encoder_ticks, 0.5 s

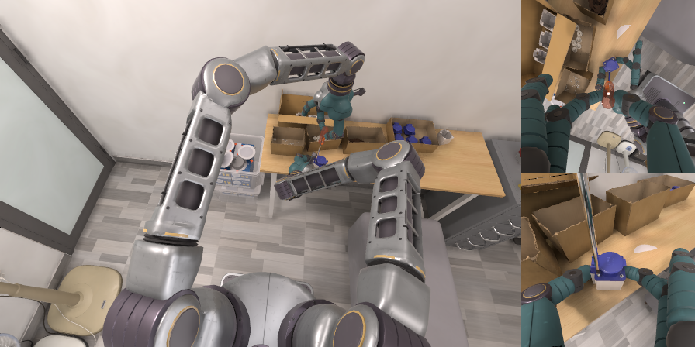R joints 20 89 23 96 25 -86 52, 804 -197 35, 73 -48 -50, -54 -84 2, 56, tips 0 -44 223, 37 138 227, 0 40 224, -37 125 232. L joints -7 73 39 62 -60 72 82, 798 -174 299, 4 -1 -100, -88 -47 -2, 19, tips 0 26 231, 37 -124 233, 0 -21 233, -37 -124 232. Torso joints 230. Camera 47 7 1167, 50 6 -86, 12 -99 0
2275,3066,2310,3138,2335,1064,2639,56,0,-44,223,37,138,227,0,40,224,-37,125,232,1970,2882,2495,2753,1360,2870,2978,19,0,26,231,37,-124,233,0,-21,233,-37,-124,232,230

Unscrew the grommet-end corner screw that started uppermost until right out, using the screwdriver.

2275,3066,2310,3138,2334,1064,2639,41,0,-30,218,37,142,224,0,18,217,-37,124,232,2007,2915,2581,2740,1301,2915,2369,4,0,8,224,37,-124,233,0,6,222,-37,-124,232,230
